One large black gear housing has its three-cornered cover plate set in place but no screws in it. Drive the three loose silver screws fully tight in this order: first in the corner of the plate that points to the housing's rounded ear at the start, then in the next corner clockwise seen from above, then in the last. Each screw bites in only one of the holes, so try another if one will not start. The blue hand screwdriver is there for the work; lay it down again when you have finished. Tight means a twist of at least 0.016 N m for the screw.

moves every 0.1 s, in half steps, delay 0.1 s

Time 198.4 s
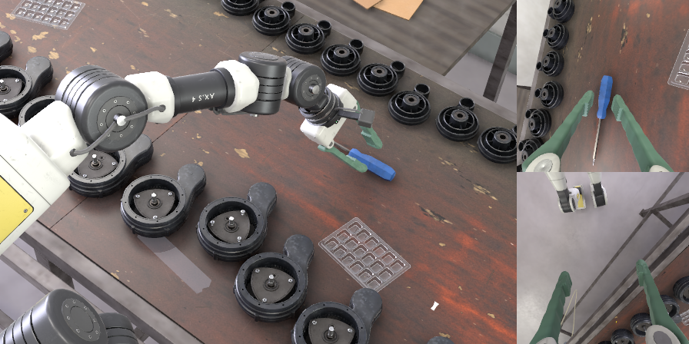C550 R468761354500600500489500599124e472678282 L562796512557582511445547431036e453714461

L524536501
L520536501
L512522503
L506508502
hold
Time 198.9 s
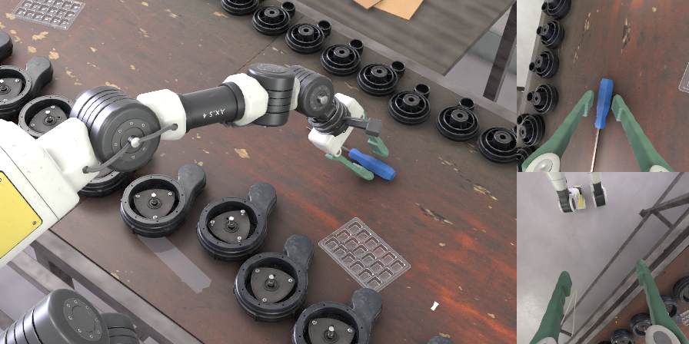C550 R468761354500600500489500599124e472678282 L566802512556582510445546430036e457724460

hold
L504508500502502500494
hold
L504510502
hold
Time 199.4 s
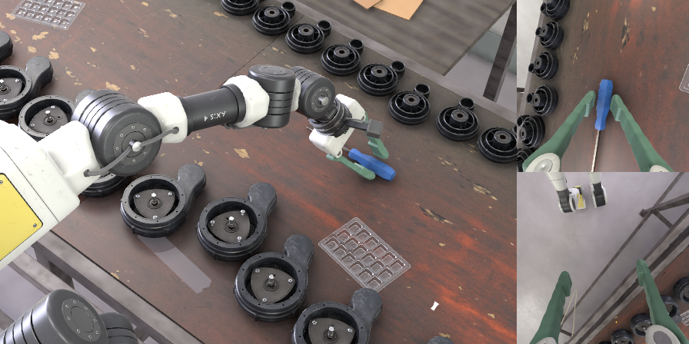C550 R468761354500600500489500599124e472678282 L566802512556582510444547431030e457724459

L500506502500500500470
L500508502
hold
hold
hold
